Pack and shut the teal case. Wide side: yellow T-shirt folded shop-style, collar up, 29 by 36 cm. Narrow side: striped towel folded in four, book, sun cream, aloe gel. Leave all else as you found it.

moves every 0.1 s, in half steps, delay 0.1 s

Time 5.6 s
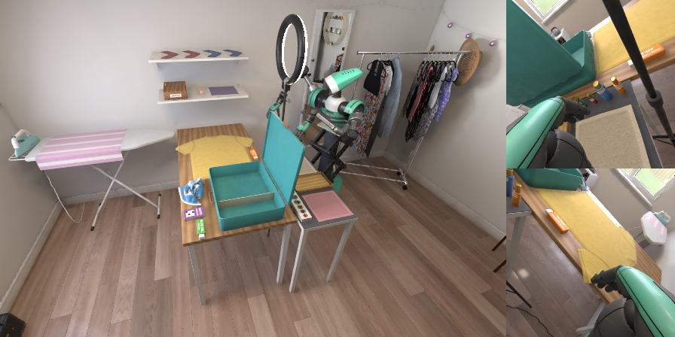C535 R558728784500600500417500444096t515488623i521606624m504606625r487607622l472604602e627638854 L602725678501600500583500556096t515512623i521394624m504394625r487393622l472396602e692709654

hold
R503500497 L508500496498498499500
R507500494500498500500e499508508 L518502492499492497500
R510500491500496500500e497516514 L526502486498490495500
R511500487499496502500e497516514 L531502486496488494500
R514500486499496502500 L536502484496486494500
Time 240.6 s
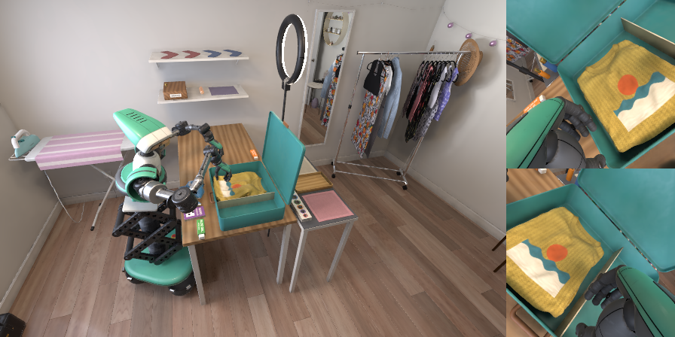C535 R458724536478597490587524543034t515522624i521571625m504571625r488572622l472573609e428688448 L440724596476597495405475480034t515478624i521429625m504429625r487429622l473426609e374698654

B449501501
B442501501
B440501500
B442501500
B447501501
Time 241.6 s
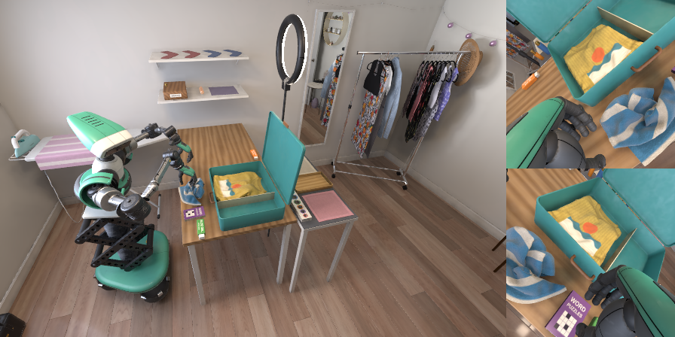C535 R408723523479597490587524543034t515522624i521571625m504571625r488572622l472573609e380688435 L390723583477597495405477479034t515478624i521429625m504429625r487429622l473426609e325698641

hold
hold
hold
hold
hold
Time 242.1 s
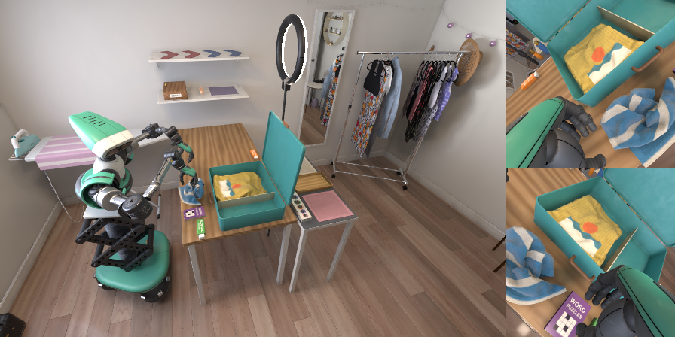C535 R409723524478597489587524543034t515522624i521571625m504571625r488572622l472573609e380688436 L392723583477597495405476480034t515478624i521429625m504429625r487429622l473426609e325698641

hold
hold
hold
B498500500
B488500500
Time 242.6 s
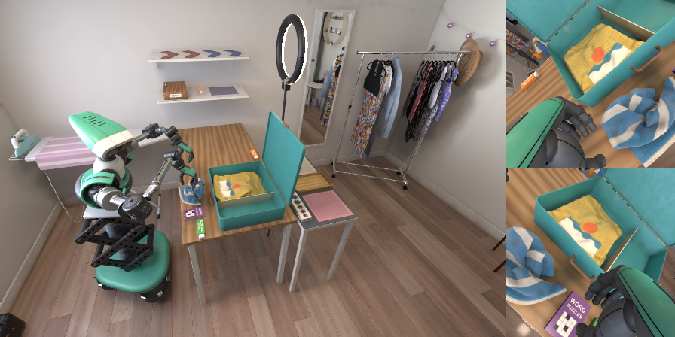C535 R409724524478597489587524543034t515522624i521571625m504571625r488572622l472573609e380688436 L392724583476597495405476480034t515478624i521429625m504429625r487429622l473426609e325698641

B473500500
B459500500
B450500500
B448500501
B453500501
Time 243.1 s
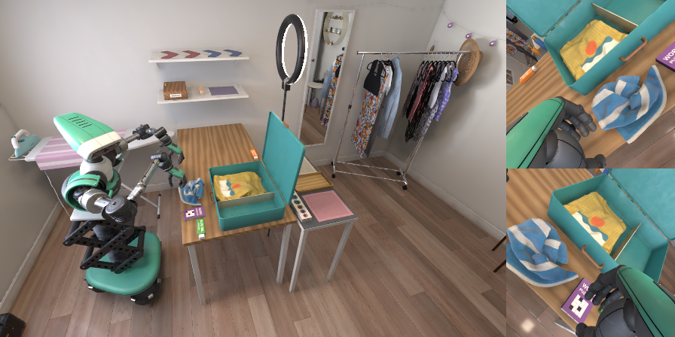C535 R391723518478597489587524543034t515522624i521571625m504571625r488572622l472573609e365688431 L373723578477597495405476480034t515478624i521429625m504429625r487429622l473426609e310698637

B465500500
B481500500
hold
hold
hold
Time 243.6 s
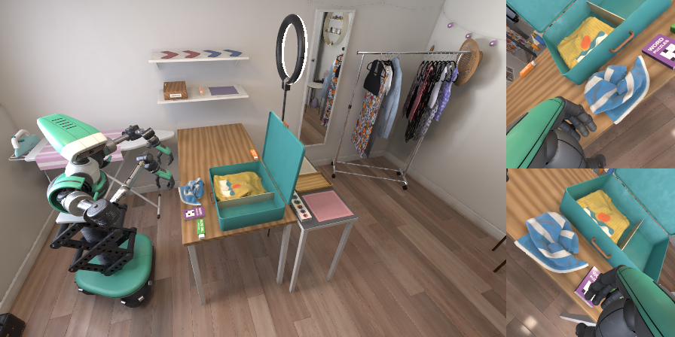C535 R378723515478597489587524543034t515522624i521571625m504571625r488572622l472573609e349688427 L361723575477597495405476479034t515478624i521429625m504429625r487429622l473426609e294698632

hold
hold
hold
hold
hold
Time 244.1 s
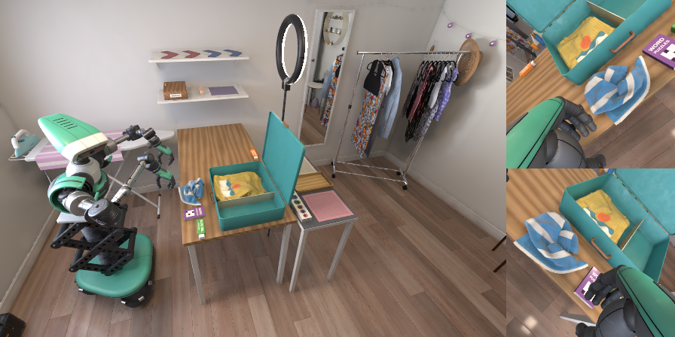C535 R379723515478597489587524544034t515522624i521571625m504571625r488572622l472573609e350688427 L361723575477597495405476479034t515478624i521429625m504429625r487429622l473426609e294698632

hold
hold
R509506503501496498500t500501500i500499500m500499500r500496500l500497500 L498506499502500494500t500496500i500504500m500504500r500503500l500504500
R522516510501492498500t501509498i500496499m500498499 L499516497503498486500
R530526516501486496500t500502500i500499500m500498500r500498500l500499500 L499526497505498481500t500496500i500501500m500501500
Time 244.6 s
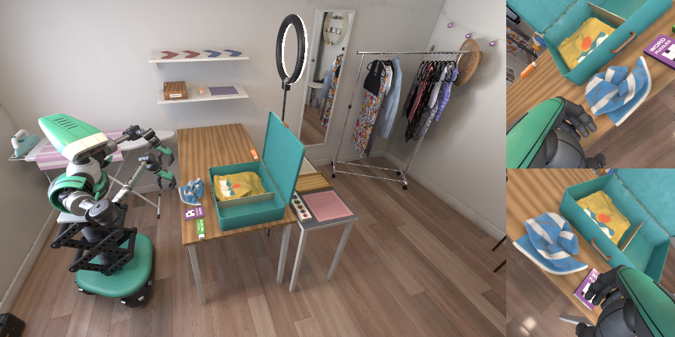C535 R381725516479597489586524545033t515523624i521570625m504571625r488570622l472572609e350688427 L361725575480598496405479479030t515476624i521431625m504431625r487430622l473428609e294698633

R536530518502482494500t501505499i500498500r500499500l500499500 L499532497506498479500t501486497i500506499m500503499
R540532519504482495500t501514496i500493499m500496499 L497536497505498476500t500499500i500501500m500501500
R540534519504482495500t500500501i500501500m500499500 L497536497505498474500t501492498i500505499m500503499
R539534517504480495500t500507498i500496499m500497499 L500538496505498474500t499507502i500498501m500499501
R536534518504480495500t499492502i500502501m500500501 L500540496505500476500
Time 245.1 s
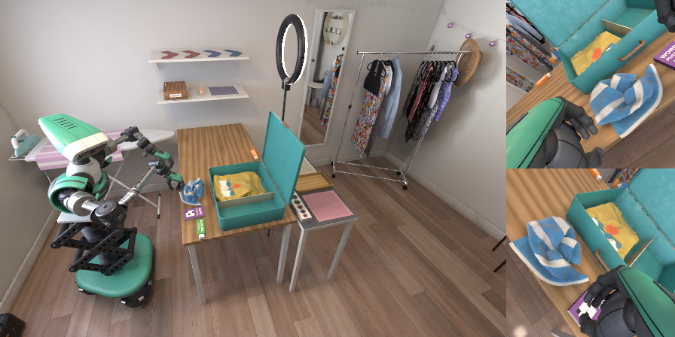C535 R391733521485598488578519559020t515533623i521566625m504567625r488568622l472570610e352693430 L362734574501600501403502476017t516467623i521436624m504434624r488432622l473430609e288702636

R536536518504480495500 L500540496505500476500t499506501
R536536518504480495500 L501540496505498476500t500502500
R534536517504480495500e508514514 L501542496507498477500
R534538517504480495500e507514515 L501544496507500477500e489520502
R532538516506480496500e507518515 L501544496506500479500
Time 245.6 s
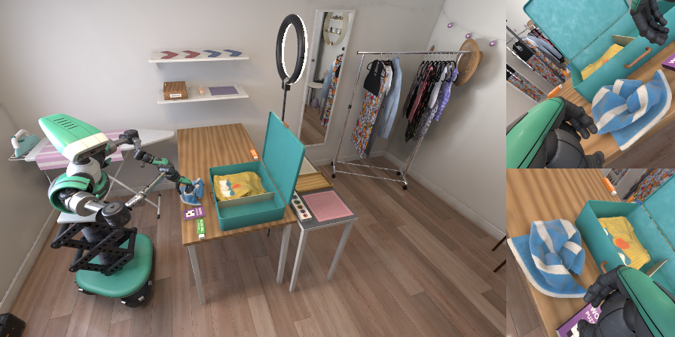C535 R401744525491599489566515574025t515527624i521567625m504567626r488568622l472570610e355698434 L363746573524597506406524477026t515473624i521433626m504432625r488432622l473430609e283709638

R530536516505478498500 L501544496504500478500
R531540514503478497500 L503548497505500476500
R530540517504478495500 L505548498507500477500
R529542515506478496500 L507550498506498479500
R527542514505476498500 L507552498504500478500
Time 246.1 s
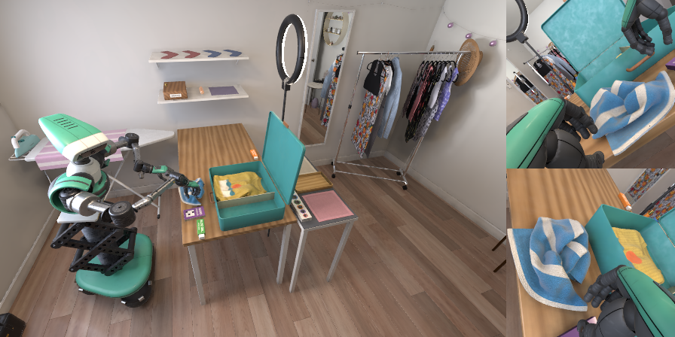C535 R410755530495599491549510587025t515527624i521567625m504567626r488568622l472570610e357704440 L365758573543590511413545478026t515473624i521433626m504432625r488432622l473430609e281717637

R527542514505476498500 L508552496504500478500
R525540514505476498500 L507550498505500481500e507530488
R521536512503480497500 L507544498504500482500e509524488
R515528510503484499500 L505532498503500486500
R507512505503492499500 L503518499
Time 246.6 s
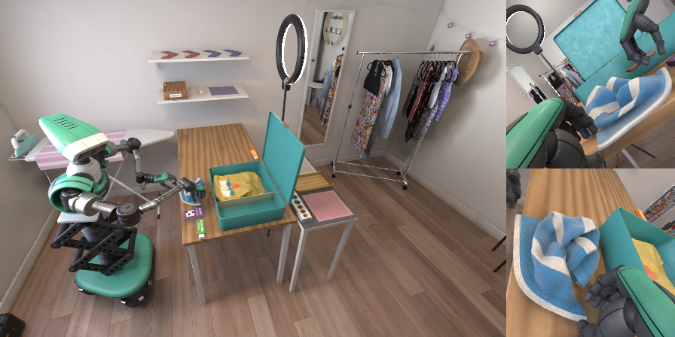C535 R417766534498600494530506595025t515527624i521567625m504567626r488568622l472570610e359711448 L367771572558580515423560481026t515473624i521433626m504432625r488432622l473430609e281726635

R500502500 L500504500501500498500
hold
R499500497500500500500
L500500500
R500500500
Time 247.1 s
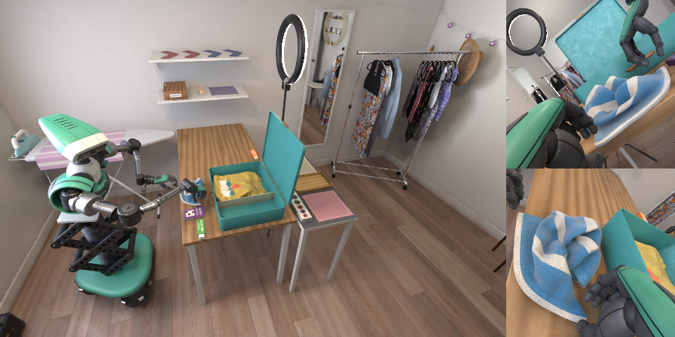C535 R417767534499600495527505596025t515527624i521567625m504567626r488568622l472570610e359712449 L367773572560579515424562481026t515473624i521433626m504432625r488432622l473430609e282727634

hold
R499500502 L500502500
R497504501 L502506501
R497510501 L506512502
R498514499 L507516503
R496516500 L510514502
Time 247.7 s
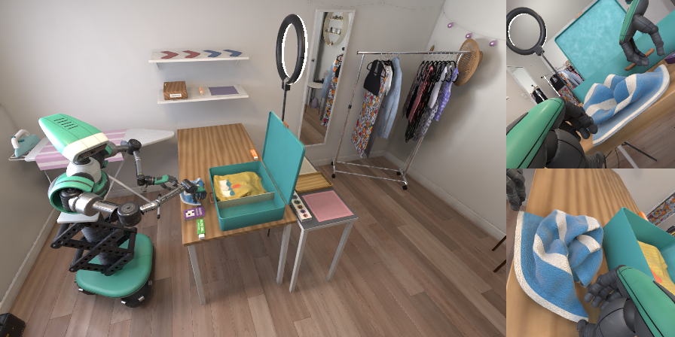C535 R417768534499600495527505596025t515527624i521567625m504567626r488568622l472570610e359713449 L368775572560579515424562481026t515473624i521433626m504432625r488432622l473430609e282728633

R496518500 L512512502
R496518500 L514510503
R496520500 L516508504
R497518501 L517506506
R500516500e501500503 L517506506
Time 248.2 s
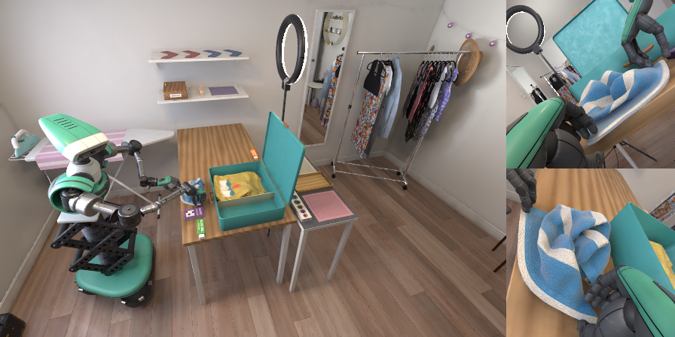C535 R416774534498600495527505596025t515527624i521567625m504567626r488568622l472570610e358715449 L372778573560579515424562481026t515473624i521433626m504432625r488432622l473430609e283729632

R500514500 L515506506
R500512500 L512504502
R500510500i500501500 L508504501
hold
hold
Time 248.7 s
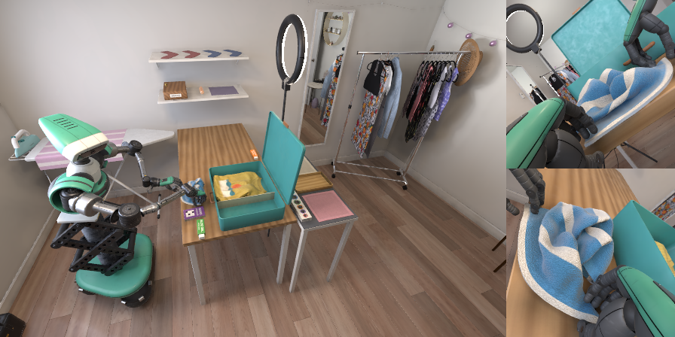C535 R416776535499600496527504596025t515527624i521566625m504567625r488568622l472570610e358716450 L375779574560579515424562481026t515473624i521433626m504432625r488432622l473430609e284730632

R499508497i500503501 L502500501
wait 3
Ri500503501 L502502501i500499500
Ri500504501 Lm500501500
L502502501
hold
Rm500500499
Rt500502500i501501501m500497499r500497500l500497500 Lt500498500i500503500m500503500r500503500l500502500
Rt500504500i500497501m500495500r500495500l500495500 L500502500t500495500i500505500m500505500r500506500l500505500
Rt500504500r500494500l500495500 Li500506500m500506500
Rt500504500i500495500m500495500r500494500l500494500 Lt500496500i500506499m500506499r500506500l500505500
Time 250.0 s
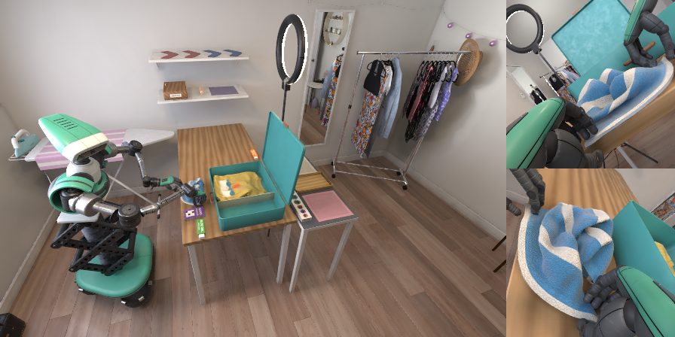C535 R416776535499600496527504596021t515529624i521565626m504565625r488564622l472567610e358716449 L375779574560578515424562481021t515470624i521434626m504434626r487436622l473433609e284730632

Rt500504500i500494500m500495500r500494500l500494500 Lt500496500i500507499m500502499r500506500l500505500
Ri500494500m500495500r500494500l500494500 Lt500496500i500507499m500502499r500506500l500505500
Rt500504500i500494500m500495500r500494500l500494500 Lt500496500i500502500r500506500l500505500
Rt500504500i500494500m500494500r500494500l501494500 Lt500496500r500506500l500505500
Rt500504500i500494500m500494500r500494500l501494500 Lt500496500r500506500l500505500
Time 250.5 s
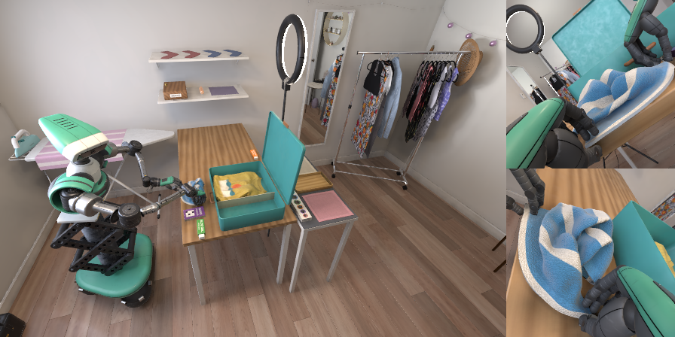C535 R416776535499600496527504596008t515534624i521557626m504557626r487555622l472557610e358716449 L375779574560578515424562481013t515464624i521437626m504435626r487445622l472441609e284730632

Rt500505500i500493499m500494499r500494500l500494500 Lt500496500r500501499l500505500
Rt500506500i500492498m500493499r500495499l500494499 Lt500496500l500505500
Rt501508499i500498499m500493499 Lt500496500l500505500
Rt501506499i500497499m500496499 Lt500493498i499508498m500504499r500500499l500496500
Rt503521493i499489496m501494497 Lt500493497r500501500
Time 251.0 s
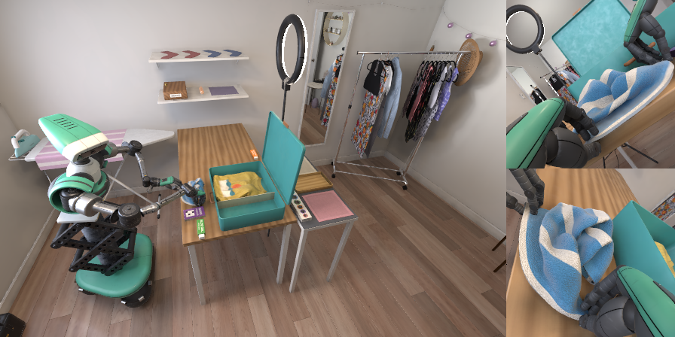C535 R416776535499600496527504596003t514534626i521553626m504552627r487547621l472549609e358716449 L375779574560578515424562481009t515460625i521436626m504436626r487445622l472449609e284730632

Rt505535484i498481492m501490494 Ll500496500
Rt507545476i497475488m501487493 Li500508498m500504499
Rt507543476m501487493
L499506502
Rt507542476i496474487 L500504500
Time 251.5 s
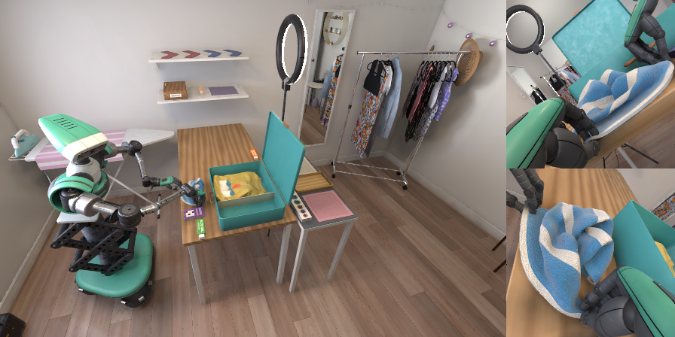C535 R416776535499600496527504596000t514540625i522553626m502550626r487547621l472549609e358716449 L375779574560578515424562481004t515458623i521439626m504438625r487446622l472444609e284730632

L500504500
Rm504488494 L498504499
hold
L498504499
L498502499
hold
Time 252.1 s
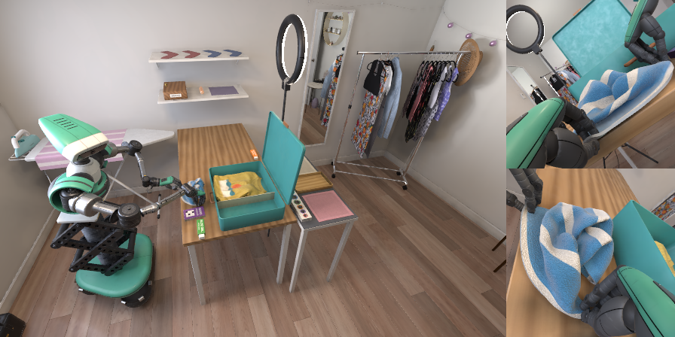C535 R416776534499600496527505596000t514541624i522553626m502549626r487547621l472549609e358716449 L375778574560578515424562481002t515457623i521440626m504439625r487446622l472444609e284730632

L498500499t501495498
Lt501494498i499506498m500502499
Lt501493498i499507498
Lt501492497m500502499
Lt501491496i500508497m500502499
Lt502490496i500509497
Lt502489496m500503499
Lt502488495i499510497
Lt502487495
R500510500 Lt502486494i499511496m500503499
Lt502485494
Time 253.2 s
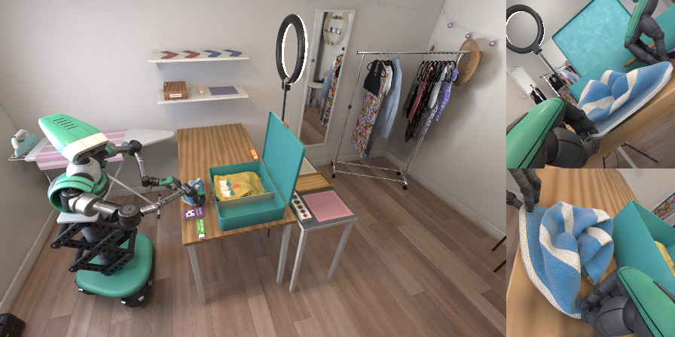C535 R416776534499600496527505596000t514541624i522553626m502549626r487547621l472549609e358716449 L374778574560579515424562481000t515455623i520441625m504441624r487446622l472444609e284730632

R500508500 L501500503t502484493i500512496m500504499
R500498500500500500500 L499490502t503483492r500500499e501490503
R498484499 L498476499500498500500t503482491i500513495r500501499e503486503
R496468499503502499500t506540477 L498464499t503481491i499514495m501504498r501502499e500486504
R495456496507504498500 L496456500500498500500t502480490i499515494e498486506
R493454495508506496500 L497454501500496500500t502479490e502484505
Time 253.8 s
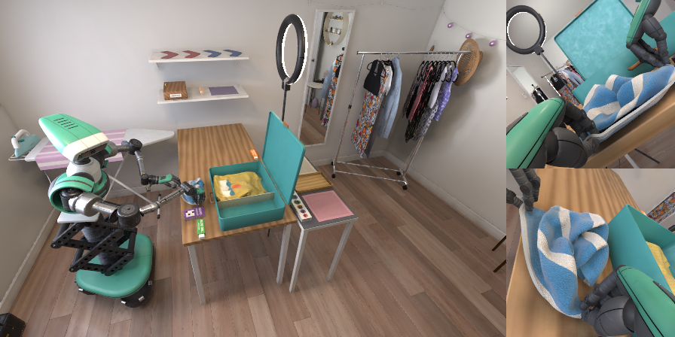C535 R415771534499600497528503596000t514542624i522553627m502549626r487547621l472548609e358714448 L374773574560579516424562480000t516454623i522441626m504442624r488448621l472444609e284727633

R493456495508508496500i496472486 L500456500500494500500t503478489i498516494m500504498r500501500
R494458493510510497500 L502458501499496502500
R493462491510512497500 L504462501499496502500t503477488i498517493r500501500
R493470491510512497500 L506468502499496502500t504476487i500518493m500505498
R494478493507510498500 L504478501501496503500t504475487
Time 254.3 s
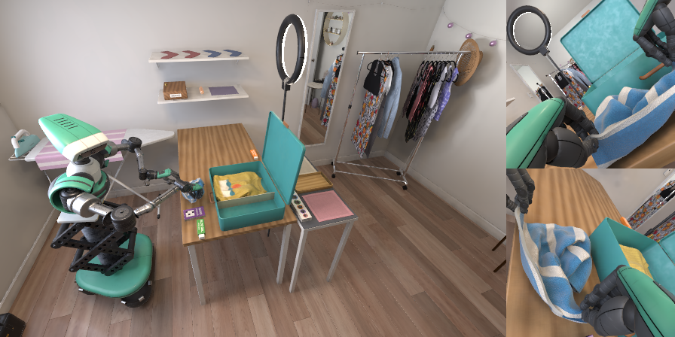C535 R414759533503600505537494593000t514542624i522553627m502549626r487547621l472548609e356711440 L374761575558579518424561477000t515454622i520440626m504443624r488449621l472444609e285724634

R495488496 L502488501t504474486i499519493r500499500
Lt503473485i497519492m501505498
Lt503472484i497520491m501506497r500501500l500501500
Lt505471483i499521491r500502499
Lt506470483i501522491m500506497
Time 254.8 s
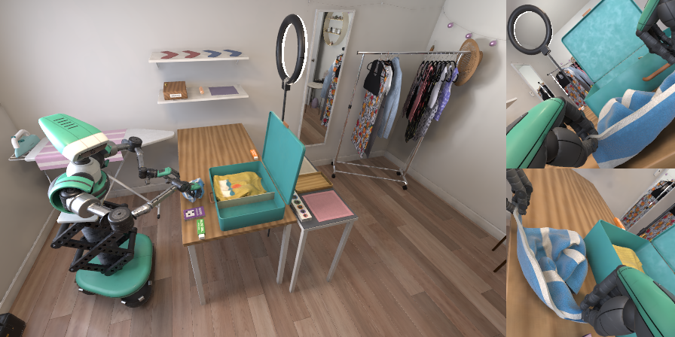C535 R413757532503600508540492591000t514542624i522553627m502549626r487547621l472548609e355710437 L375759575557580519424560476000t513453622i518440626m504444624r488449621l472444609e286723634

Lt506470482
Lt504469481i497523490m500507497r500501500
Lt505471482i492518492m501509497
Li494518491
Li499520491m501509496r500501500
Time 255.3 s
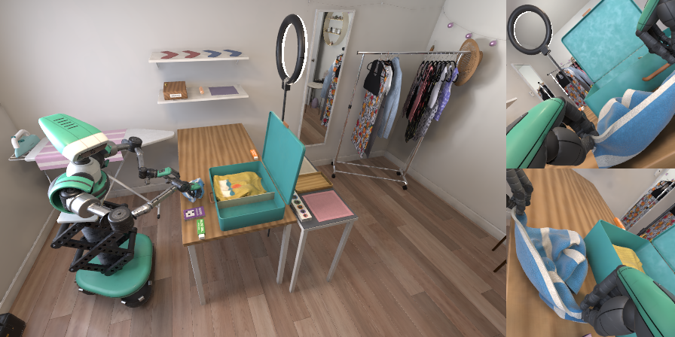C535 R413757532503600508540492591000t514542624i522553627m502549626r487547621l472548609e355710437 L375759575557580519424560476000t511448620i520444625m503442624r488451620l472445609e286723634

Lm501510496l500501500
Lr500501500
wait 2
Li492517492
R500492500503504499500 L500492500r500499500
R500480496505508498500 L505478504498498499500
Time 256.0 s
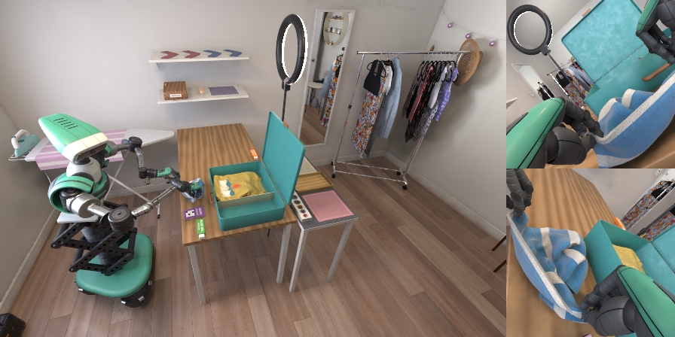C535 R413757532503600508540492591000t514542624i522553627m502549626r487547621l472548609e355710437 L375759575557580519424560476000t514448621i527447625m504441625r488452620l472446609e286723634

R498466493508514495500 L508464507r500501500
R497456490511518493500 L511452511499498502500e504474506
R495450492511520493500 L513446511e507468505
R495446492510520495500 L515444512501498503500r500498501
R496444494511520493500 L514444514
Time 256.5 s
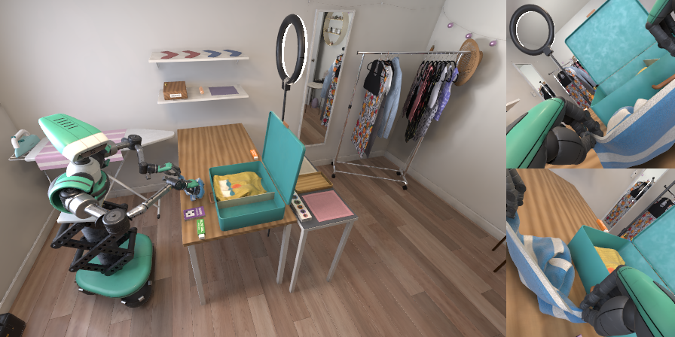C535 R413748531509598515551483584000t514542624i522553627m502549626r487547621l472548609e353707431 L377749577556580519424560474000t514448621i527447625m504441625r488453620l472446609e286718635

R496446494509520493500e492478482 L512442515499500502500
R493446495508518495500 L512442513
R493444497507518494500 L512442513499500502500r500501499
R492444499507518494500 L510442514499500504500
R492444499507518492500 L510442514e496470505
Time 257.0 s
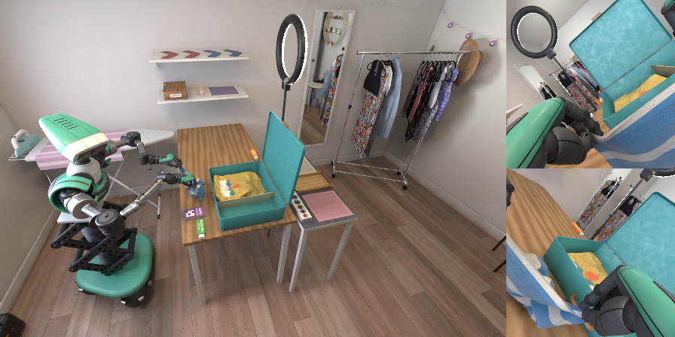C535 R412733530518596520564472572000t514543624i522553627m502550626r487547621l472548609e351702426 L381734580555582519423558474000t514448621i527447625m504441625r488451620l472446609e287712636

R491444501507518492500 L509440516499502502500r500501500e494468504
R489442502505516493500 L509440516499504502500
R488444504505516493500m504487493 L508442518499504502500
R490442505505516493500 L510440519499504502500r500499500
R490442505505516493500 L508438518499504502500
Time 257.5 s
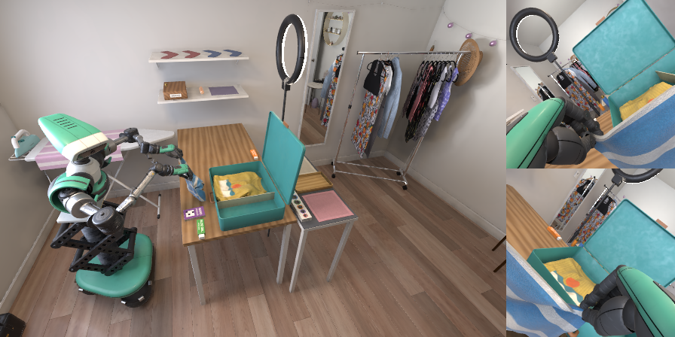C535 R409717530529593523573464558000t514543624i522553627m502550626r487547621l472548609e350698426 L383718585553583517421555475000t514448621i527447625m504441625r488453620l472446609e285705637

R487442506505514493500 L507438515499504502500
R487442506504512495500 L505440515499504502500r500501500
R492440505504512495500e505472515 L505440515499504502500e497472501
R493440506502512494500e504468517 L505440515499504502500
R491442507502510494500 L503440514499504502500r500499500
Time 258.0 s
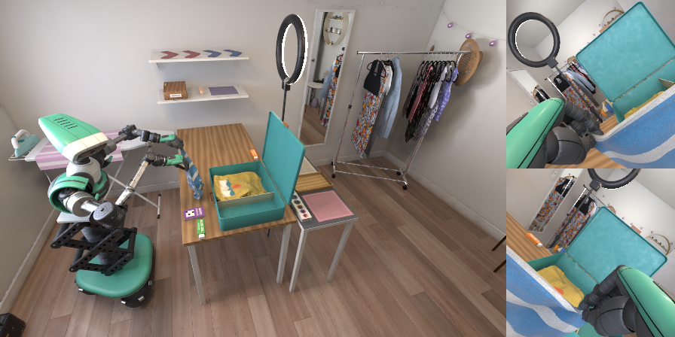C535 R407701532537590523577457547000t514543624i522553627m501550626r487547621l472548609e352692429 L385701589551585514418553477000t514448621i527447625m504441625r488452620l472446609e285698637

R491438507502508494500 L501438513
R493442508502508494500 L501440513501504503500
R495440509502508494500 L504438512r500501500
R495440509501508496500 L504438512499502502500
R493440508501508496500 L500438511499502502500
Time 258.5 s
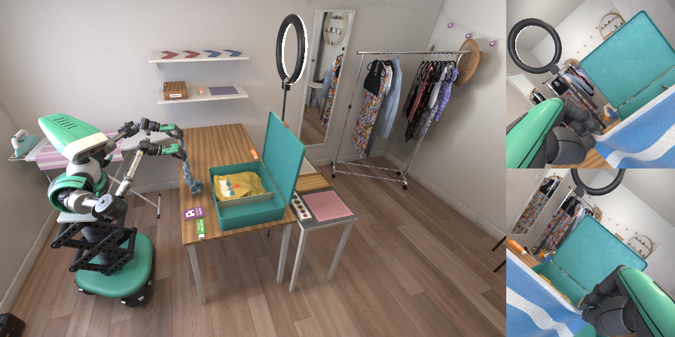C535 R405685534543588521579452539000t514543624i522553627m501550626r487547621l472548609e353685435 L387685593550586512417551480000t514448621i527447625m504441625r488452620l472446609e286692636

R493438508501506496500e498466523 L498438510499504502500r500499500e506486496
R493438506501504498500e496464522 L498438510e507476492
R495438507501504498500e497468525 L499438508500502500500e507470492
R496440505500504500500e497472525 L497438507r500501500
R496438505500504500500e495468526 L497436507
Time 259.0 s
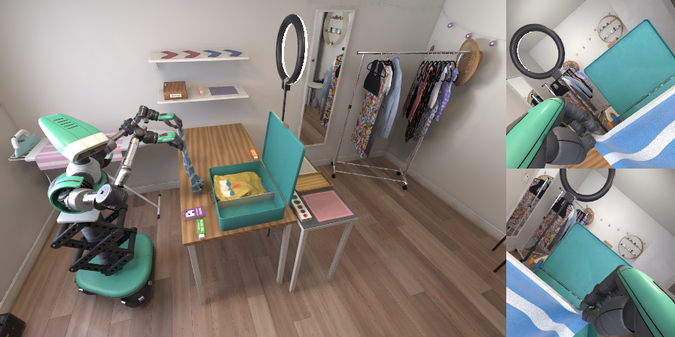C535 R404668537546587519580450534000t513543624i522553627m501550626r487547621l472548609e353677442 L387668595549587510415550482000t514448621i527447625m504441625r488451620l472446609e289686634

R496438505e493468525 L496438505
R496436505501502498500 L496438505501502498500r500499500
R497438503 L498438506
R497438503500502500500 L498438506
R497444503 L499446504r500501500
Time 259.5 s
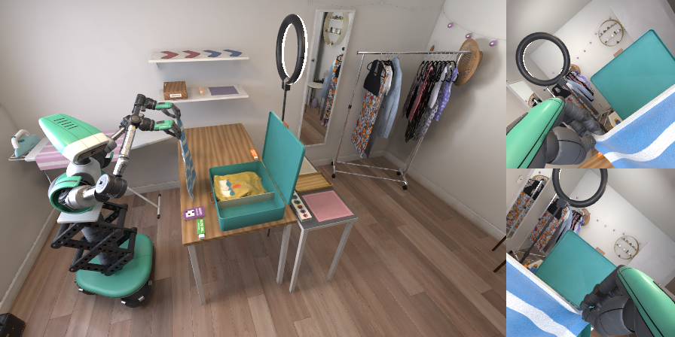C535 R403651538547587518580450532000t513543624i522553627m501550626r487547621l472548609e351668449 L386651597549586510415550483000t514448621i527447625m504441625r488452620l472446609e292678629

R497456503 L497456503
R497472501 L497470501
R500486500 L500486500r500499500
hold
hold
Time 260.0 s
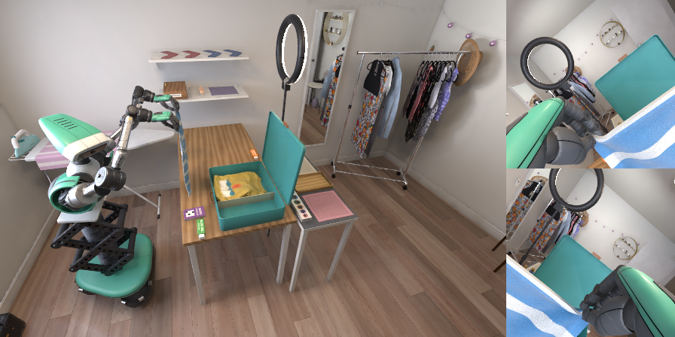C535 R403641539546587518581450532000t513543624i522553627m501550626r487547621l472548609e349663454 L386641597549586510415550483000t514448621i527447625m504441625r488452620l472446609e295673625

Lr500501500
hold
hold
Lr500499500
Lr500498501
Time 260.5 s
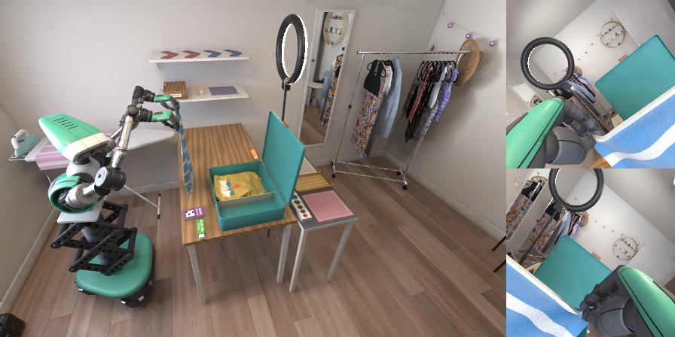C535 R403641539546587518581450532000t513543624i522553627m501550626r487547621l472548609e349663454 L386641597550586510415551483000t514448621i527447625m504441625r488453620l472446609e295673625

hold
Lr500501500
Lr500501499
hold
Lr500499500
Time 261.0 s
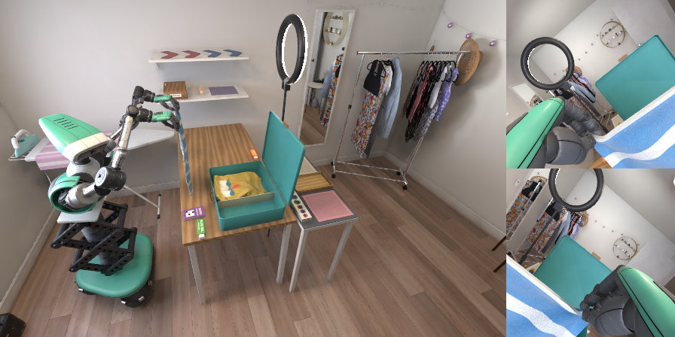C535 R403641539546587518581450532000t513543624i522553627m501550626r487547621l472548609e349664454 L386642597550586510415551483000t514448621i527447625m504441625r488452620l472446609e295673625

Lr500501500
hold
hold
Lr500498501
hold
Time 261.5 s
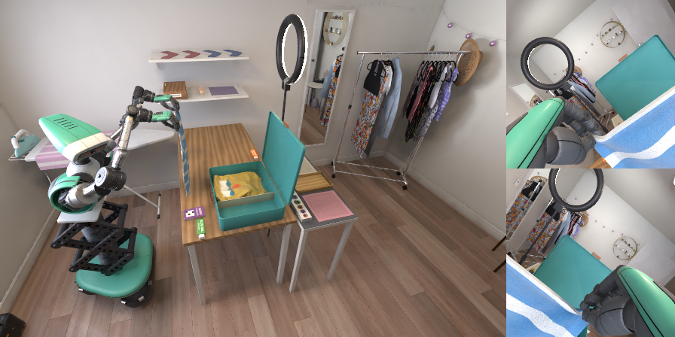C535 R403641539546587518581450532000t513543624i522553627m501550626r487547621l472548609e349664454 L386642597550586510415551483000t514448621i527447625m504441625r488453620l472446609e295673625

hold
hold
Lr500501499
hold
hold
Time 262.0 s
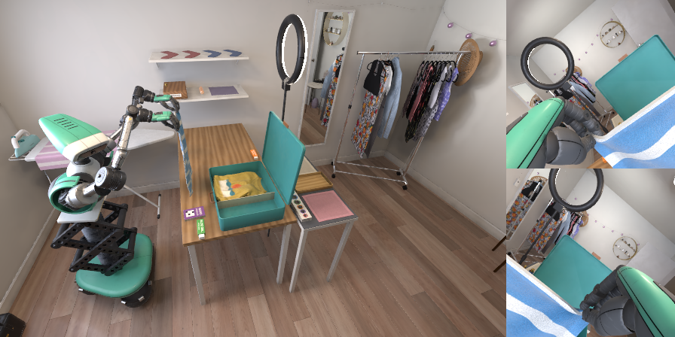C535 R403641539546587518581450532000t513543624i522553627m501550626r487547621l472548609e349664454 L386642597550586510415551483000t514448621i527447625m504441625r488451621l472446609e295673625

Lr500501500
hold
hold
Lr500499500
hold
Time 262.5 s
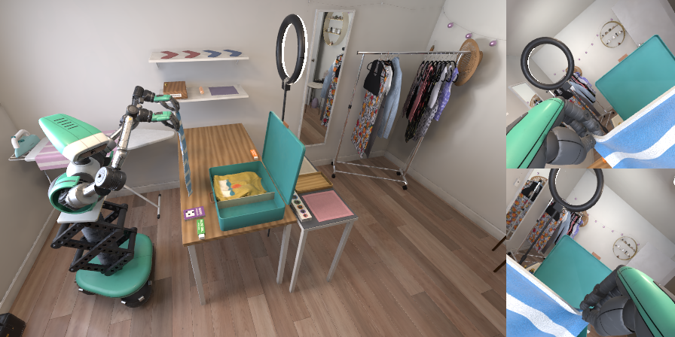C535 R403641539546587518581450532000t513543624i522553627m501550626r487547621l472548609e349664454 L386642597550586510415551483000t514448621i527447625m504441625r488453620l472446609e295673625

hold
Lr500501500
hold
hold
Lr500499500
